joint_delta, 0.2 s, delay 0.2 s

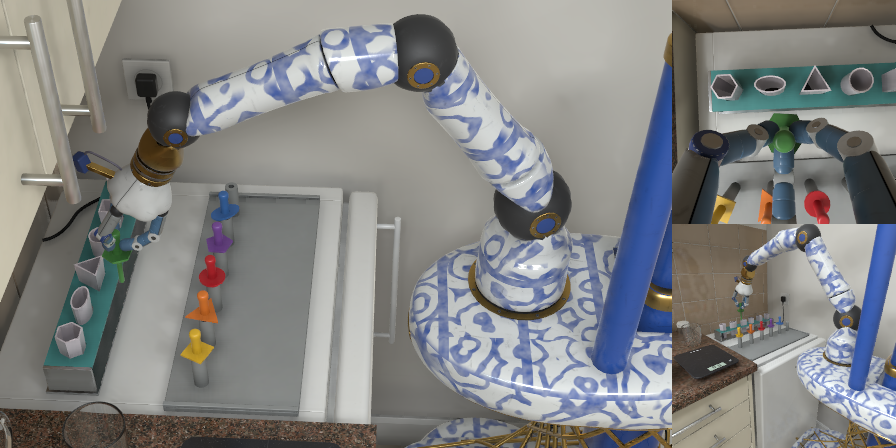R joints -17 27 -10 86 -1 41 132, 663 77 1052, 45 -3 -89, -49 -85 -22, 11, tips 0 -13 146, 12 7 146, -12 7 146. Torso joints 524. Base. Camera 278 1157 2091, 4 -74 -68, -100 -6 0

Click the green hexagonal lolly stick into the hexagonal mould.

R450598508333500579535489t500509496i490493495m509495495 B500500500
